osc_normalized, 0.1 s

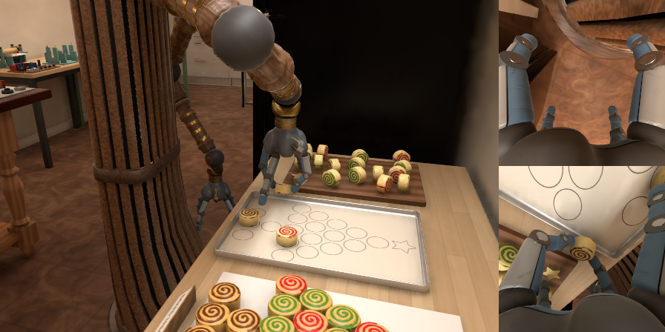R 415 -172 925, 0 1 -100, -95 32 0, 46, tips 0 -32 179, 135 0 166, 0 33 179, -135 0 166. L 65 298 524, -1 0 -100, -47 -88 0, 195, tips 0 110 179, 110 0 179, 0 -110 179, -110 0 179. Base. Camera 540 -1284 1442, -19 91 -38, 98 20 0

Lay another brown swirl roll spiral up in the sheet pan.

[-0.035, -0.090, 0.037, 0.003, -0.001, -0.062, 0.68, 0.000, 0.000, 0.000, 0.000, 0.000, 0.000, 0.000, 0.000, 0.000, 0.000, 0.000, 0.000, 0.000, 0.000, 0.000, 0.000, 0.000, 0.000, -1.00, 0.000, 0.000, 0.000, 0.000, 0.000, 0.000, 0.000, 0.000, 0.000, 0.000, 0.000, 0.000, 0.000, 0.000, 0.000]
